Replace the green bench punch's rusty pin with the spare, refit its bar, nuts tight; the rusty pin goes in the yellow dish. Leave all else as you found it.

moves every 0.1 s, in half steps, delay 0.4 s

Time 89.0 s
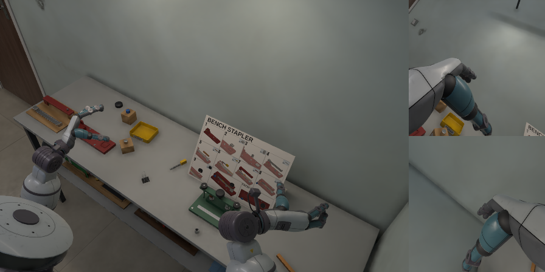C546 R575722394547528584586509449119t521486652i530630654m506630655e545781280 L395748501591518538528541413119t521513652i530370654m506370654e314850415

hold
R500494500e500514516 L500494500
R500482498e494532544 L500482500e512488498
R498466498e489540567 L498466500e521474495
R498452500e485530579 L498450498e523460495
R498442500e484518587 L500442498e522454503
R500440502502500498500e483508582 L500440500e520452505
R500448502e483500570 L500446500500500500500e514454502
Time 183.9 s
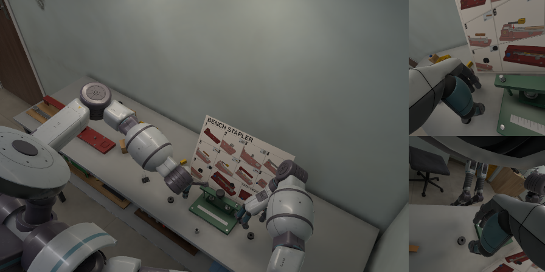C546 R550794415498600501405499469047t521524653i533591654m509591654e544733322 L481809464500600501508501400040t521472653i534412654m509412655e396716498

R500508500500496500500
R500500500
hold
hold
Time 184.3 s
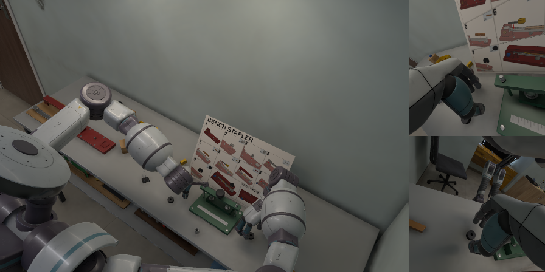C546 R550808415499600500413499451047t521524653i533591654m509591654e544738328 L481809464500600501508501400040t521472653i534412654m509412655e396716498

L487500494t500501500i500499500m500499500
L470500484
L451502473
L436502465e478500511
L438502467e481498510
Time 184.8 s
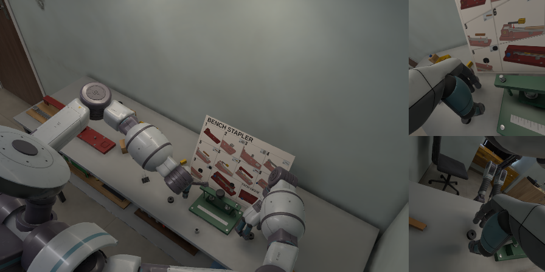C546 R550808415499600500414499450047t521524653i533591654m509591654e544739329 L481809464500600501508501400040t521472653i534412654m509412655e396716498

L451500475e483496510
L472502484e494500503
hold
L498500500
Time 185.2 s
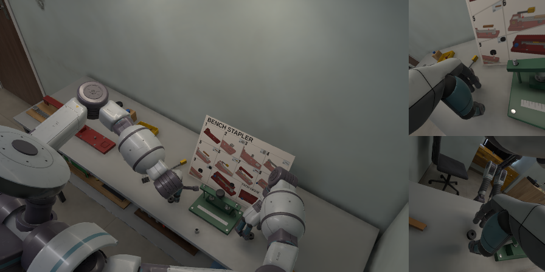C546 R550808415499600500413499450047t521524653i533591654m509591654e544739329 L470809458500600501508501400042t521473653i534411654m509411655e393716500

hold
hold
R498504500t500503500i500498500m500498500 L501504504t500497500i500502500m500503500
R496510497t500505500i500496500m500495500 L501508506t500499500i499500500m500501500
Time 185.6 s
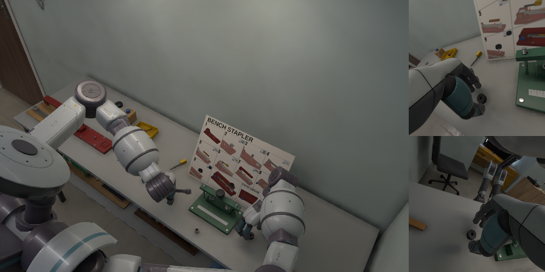C546 R551808415499600500413499450047t521524653i533591654m509591654e544738329 L465809455500600501508501400042t521473653i534411654m509411655e391716501

R496518497i500496500 L501514506t501495499i499502500m500503499
R498520498t500504500i500496500m500496500 L500518502t500499500i500501500m500502500
R500520500t500499500i500501500m501500500 L500520500i501500500m500501500
R500518500t501507499i500497499m500497499 L500518500t500495499i500502499m500503499
